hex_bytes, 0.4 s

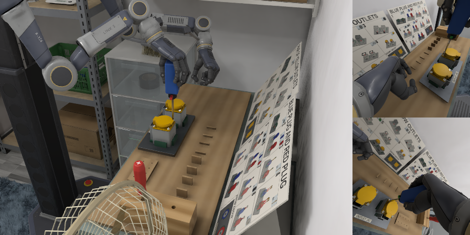R -15 493 960, -4 98 -20, 95 -3 -32, 38, tips 15 19 125, 21 71 126, 4 74 126, -13 74 121, -28 67 109. L 78 600 1130, -39 87 -31, -62 0 79, 6, tips 18 -32 107, 18 -62 108, 6 -44 74, -10 -40 66, -22 -39 59. Base. Camera 743, -1 55 83, 100 1 0

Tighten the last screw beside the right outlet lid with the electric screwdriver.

8208038747EB7FE803C1880080080080080080080A7EA7F380280F807800800800800800800800800800EF0800800800800800800800800800800800800800800800800800800
